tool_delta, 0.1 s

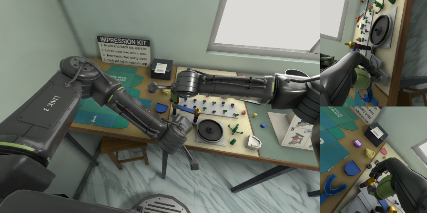R 65 466 407, 1 100 -1, 0 1 100, 23, tips 14 27 124, 24 65 125, 6 65 124, -9 42 56, -22 41 52. L 69 535 301, -26 90 34, -76 2 -65, 0, tips 11 -39 122, 22 -43 121, 7 -52 124, -10 -41 61, -22 -40 55. Base. Camera 562, 0 77 64, 100 0 0

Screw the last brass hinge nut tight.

R498500501500500453501t501500500i500501500m500502501r499499504l501499504 L503505511499500501500t502497499i504489505m500501500r500500500l501500500 B500500500
